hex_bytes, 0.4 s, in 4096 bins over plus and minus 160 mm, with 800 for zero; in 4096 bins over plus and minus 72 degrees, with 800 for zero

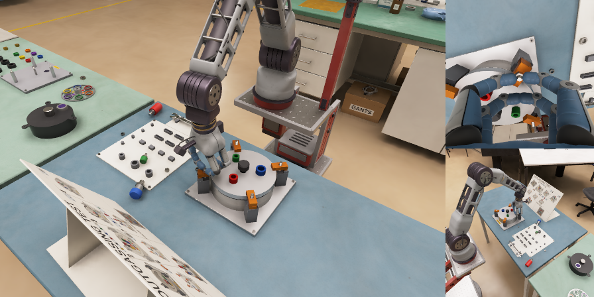R -19 578 604, 9 99 8, -66 0 75, 7, tips 17 -11 131, 18 12 131, -18 6 129, -18 -5 129. Base. Camera 665, 2 64 77, 100 -2 0

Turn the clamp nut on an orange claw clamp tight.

8337597FA884802C0FFFF8008008008007F4803800800800800800800800800800
